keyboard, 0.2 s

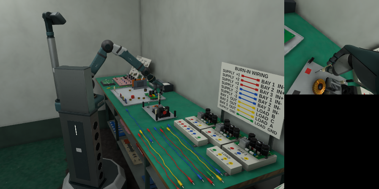R 126 596 1710, 0 100 0, 99 0 16, 5, tips 15 35 125, 21 55 126, 4 55 125. Base. Camera 1527, -1 33 94, 100 3 0

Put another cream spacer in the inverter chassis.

> f4 w2 x5
